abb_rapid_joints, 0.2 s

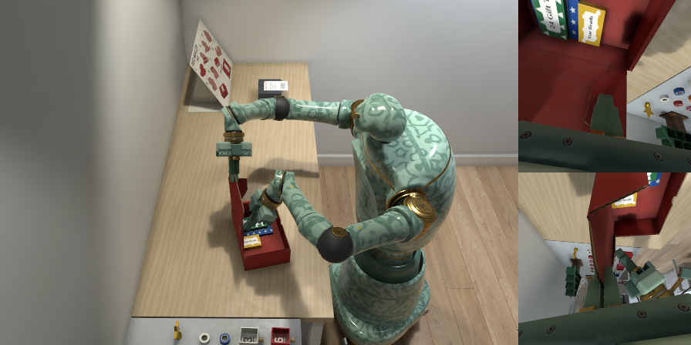R joints 101 25 -59 79 129 -95 -16, 612 -31 279, 12 67 -73, -98 -6 -21, 2. L joints 122 27 -103 109 97 -94 118, 587 91 176, 57 4 -82, -7 100 1, 0. Torso joints 208. Base. Camera 682 1051 1389, -10 -70 -71, -99 16 -2
T_ROB_R: MoveAbsJ [100.5,25.2,-59.0,79.3,128.9,-95.1,-15.6], vmax, fine, tool0;
T_ROB_R: g_MoveTo 2.1;
T_ROB_L: MoveAbsJ [122.2,27.0,-102.8,109.1,96.9,-94.1,117.7], vmax, fine, tool0;
T_ROB_L: g_MoveTo 0.0;
Set_torso [207.7];
Set_base [0.0,0.0,0.0];

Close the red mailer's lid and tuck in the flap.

T_ROB_R: MoveAbsJ [100.5,25.1,-59.1,79.4,128.8,-94.9,-15.5], vmax, fine, tool0;
T_ROB_R: g_MoveTo 0.0;
T_ROB_L: MoveAbsJ [121.8,27.2,-102.5,108.8,96.5,-93.6,116.6], vmax, fine, tool0;
